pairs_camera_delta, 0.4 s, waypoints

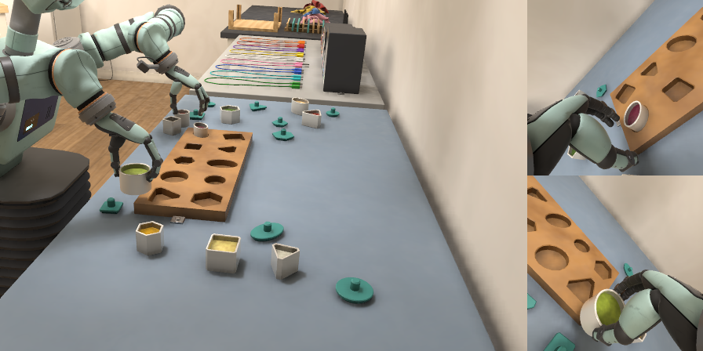R -231 -6 878, -5 91 42, 100 8 -4, 47, tips 12 8 105, 18 69 105, 3 68 105. L -194 -166 1251, -5 90 43, -100 -3 -6, 50, tips 13 -8 104, 18 -71 106, 4 -71 105. Base. Camera 463, 5 -91 -42

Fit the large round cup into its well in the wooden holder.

R: position x=+38 y=-30 z=+89 rotation rx=+0.3 ry=+0.1 rz=-0.1 grip=-15 thumb thumb_x=+3 thumb_y=+39 thumb_z=-11 index index_x=-1 index_y=-26 index_z=-6 middle middle_x=+1 middle_y=-14 middle_z=-3 | L: position x=-26 y=-9 z=+16 rotation rx=-1.1 ry=+15.7 rz=+7.6 grip=+1 index index_x=+0 index_y=+0 index_z=+0 middle middle_x=+0 middle_y=+0 middle_z=+0 | base forward=+0 left=+0 turn_left=+0.0
